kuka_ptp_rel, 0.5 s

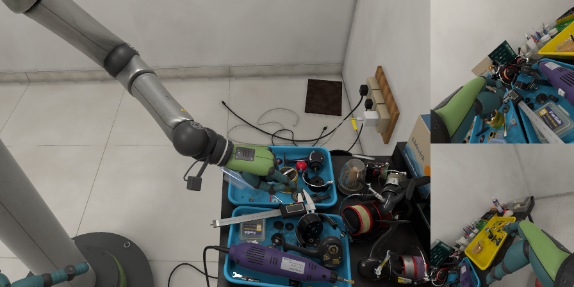R joints 7 27 -32 122 -10 -52 113, 539 -88 238, 56 71 -43, 78 -63 -2, 96, tips 15 -12 123, 21 106 124, 4 106 125, -13 107 122, -28 104 102. L joints 14 29 -25 90 -22 -54 66, 615 335 77, 38 18 -91, -82 -39 -42, 0, tips 36 -83 87, 21 -106 124, 5 -34 70, -8 -27 71, -18 -34 99. Camera 841 -118 784, -43 52 -73, 81 58 -7

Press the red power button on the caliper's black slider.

L: PTP_REL {A1 0.35, A2 -0.01, A3 -0.25, A4 -0.44, A5 0.56, A6 -0.06, A7 -0.57}
L: SET_middle({middle_x 0.0, middle_y -4.5, middle_z -5.0})
L: SET_ring({ring_x -1.0, ring_y -4.5, ring_z -5.3})
L: SET_little({little_x 1.6, little_y 0.9, little_z -2.9})
